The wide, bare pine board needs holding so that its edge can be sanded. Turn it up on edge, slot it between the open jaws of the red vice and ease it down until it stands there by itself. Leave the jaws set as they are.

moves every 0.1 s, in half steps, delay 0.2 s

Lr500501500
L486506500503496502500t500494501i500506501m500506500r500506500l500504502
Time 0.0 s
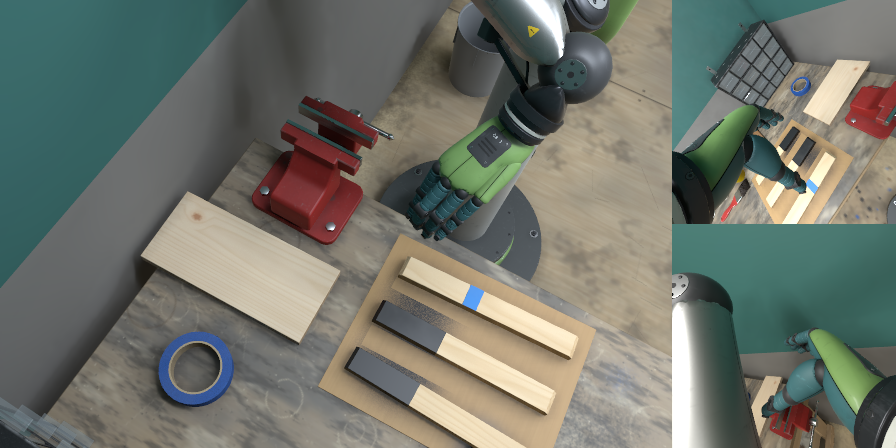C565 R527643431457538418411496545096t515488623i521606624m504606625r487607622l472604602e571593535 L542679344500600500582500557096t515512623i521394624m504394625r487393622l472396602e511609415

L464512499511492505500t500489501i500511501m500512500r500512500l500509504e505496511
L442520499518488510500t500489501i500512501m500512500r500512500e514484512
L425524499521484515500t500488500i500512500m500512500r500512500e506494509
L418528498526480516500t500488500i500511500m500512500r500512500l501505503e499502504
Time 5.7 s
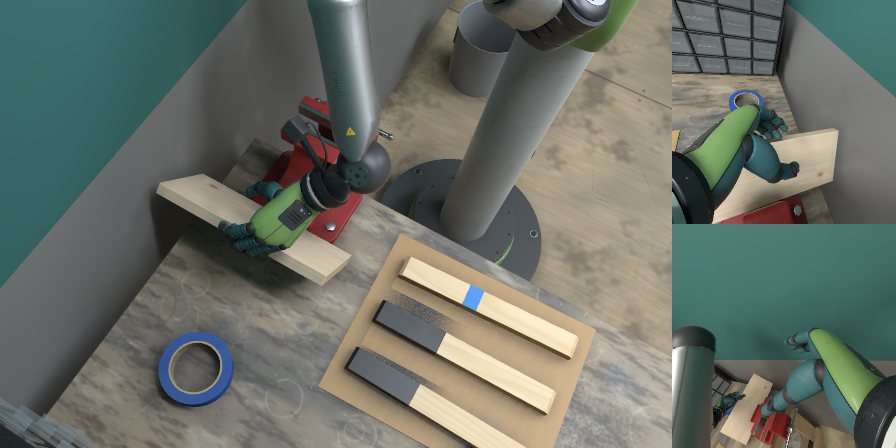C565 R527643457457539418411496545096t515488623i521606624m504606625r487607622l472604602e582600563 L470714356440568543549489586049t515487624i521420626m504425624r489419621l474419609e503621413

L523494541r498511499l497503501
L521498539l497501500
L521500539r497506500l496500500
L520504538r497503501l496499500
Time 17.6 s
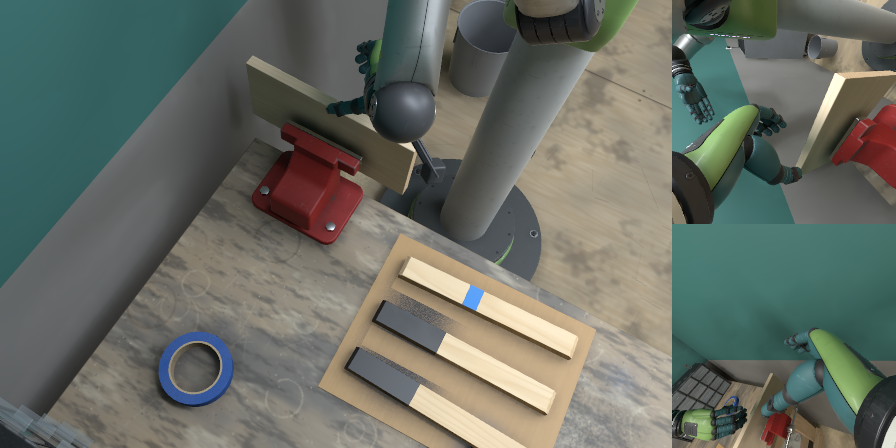C565 R527643457457538418411496545096t515488623i521606624m504606625r487607622l472604602e582600563 L513683386440572536439489421081t515501624i521404626m504405625r488405622l473409608e536587411

L511482488l499493496
hold
hold
Ll499496498
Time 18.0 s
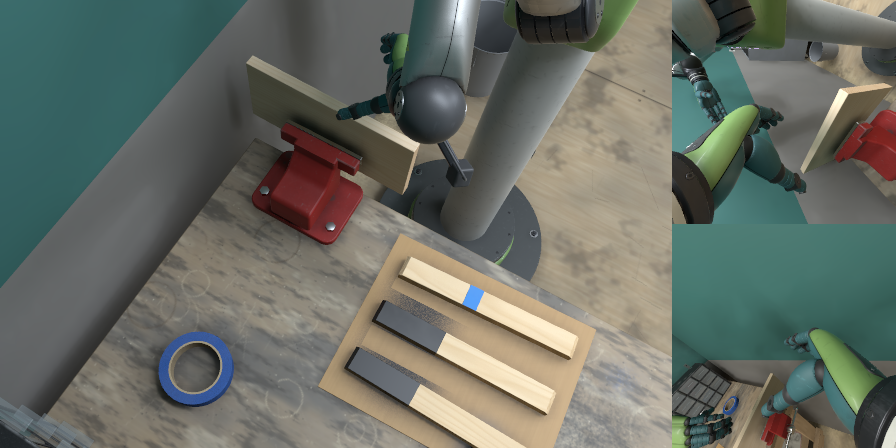C565 R527643457457538418411496545096t515488623i521606624m504606625r487607622l472604602e582600563 L517676382440572536439489421096t515512623i521394624m504394625r488394621l473400604e539586411

hold
hold
hold
hold
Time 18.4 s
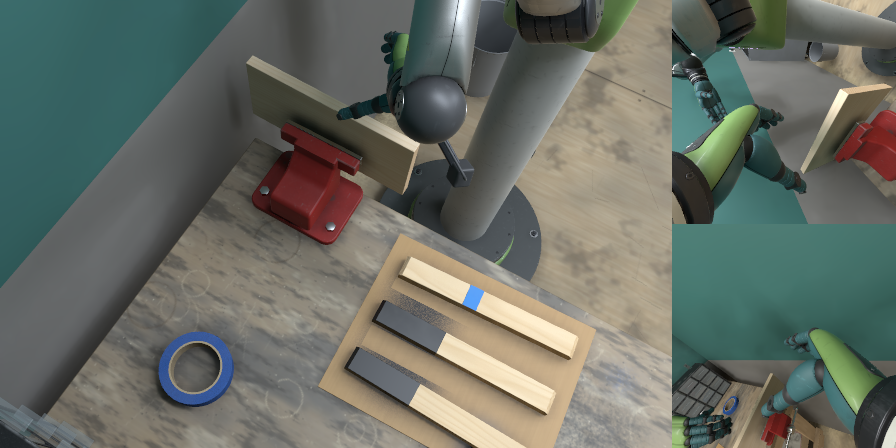C565 R527643457457538418411496545096t515488623i521606624m504606625r487607622l472604602e582600563 L517676382441572536439489421096t515512623i521394624m504394625r488394621l472396602e539586411

hold
hold
hold
hold
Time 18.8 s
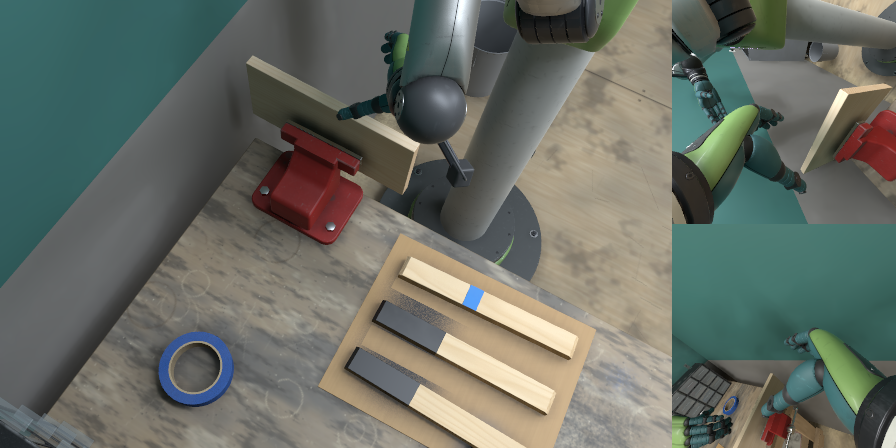C565 R527643457457538418411496545096t515488623i521606624m504606625r487607622l472604602e582600563 L517676382441572536439489421096t515512623i521394624m504394625r488394621l472395602e538586411

hold
hold
hold
hold
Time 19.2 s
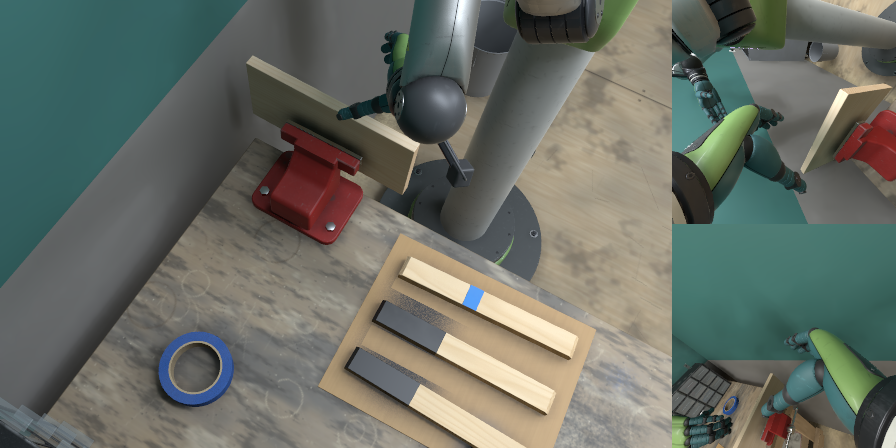C565 R527643457457539418411496545096t515488623i521606624m504606625r487607622l472604602e582600563 L517676382441572536439489421096t515512623i521394624m504394625r488394621l472395602e538586411

done
